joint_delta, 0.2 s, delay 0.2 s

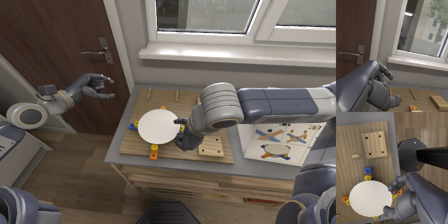R joints 34 99 -79 127 89 -82 -123, 367 -38 212, 64 51 -57, -45 -34 -82, 37, tips 15 21 124, 24 73 125, 6 73 125, -10 40 66, -21 39 59. L joints 90 75 -88 115 99 -21 31, 501 219 279, 36 -77 -52, -92 -19 -36, 27, tips 15 -18 124, 15 -76 126, 6 -44 74, -10 -40 66, -22 -40 59. Torso joints 607. Base. Head 0 50. Camera 110 1 604, 65 0 -76, 0 -100 0

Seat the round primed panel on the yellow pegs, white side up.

R494507511491516489499501t500500500i500500500m500500500r500500500l500500499 L500500500500500500500501t500500500i500499500m500500500r500500500l500500500 B500500500
